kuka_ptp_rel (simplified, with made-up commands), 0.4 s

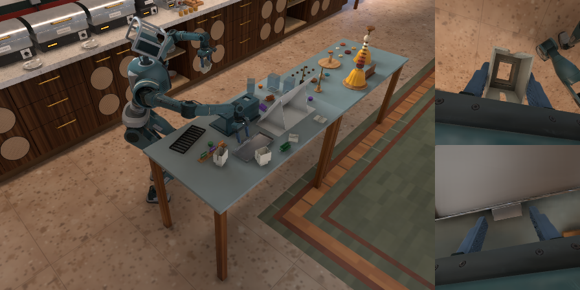R joints 95 40 -110 66 -95 72 74, 611 -356 34, 18 -20 -96, -71 -70 1, 70. L joints 112 71 -96 111 102 -101 -4, 397 337 182, 0 -1 -100, -71 -71 0, 55. Torso joints 293. Base. Camera 415 -1933 1362, 2 75 -66, 100 -4 -2

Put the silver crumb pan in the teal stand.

R: PTP_REL {A1 -2.02, A2 -1.14, A3 0.12, A4 -3.33, A5 0.12, A6 -1.66, A7 -1.69}
L: GRIP(51.0)
